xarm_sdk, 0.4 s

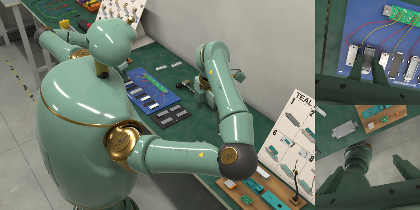R 345 -224 329, 0 0 -100, 0 -100 0, 110. L 312 513 27, 21 3 -98, 18 -98 1, 21. Base. Camera -102 -918 1041, 29 72 -63, 91 -41 -4
right.set_servo_cartesian([345.5, -223.5, 328.8, 180.0, 0.1, 0.0])
right.set_gripper_position(850)
left.set_servo_cartesian([311.8, 513.0, 27.3, 179.6, -12.5, 10.4])
left.set_gripper_position(161)
base.move(0.0, 0.0, 0.0)

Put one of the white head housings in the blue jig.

right.set_servo_cartesian([345.7, -223.6, 328.7, 180.0, 0.0, 0.0])
left.set_servo_cartesian([312.3, 513.2, 23.2, 179.6, -12.5, 10.4])
left.set_gripper_position(137)
base.move(0.1, -0.1, 0.0)
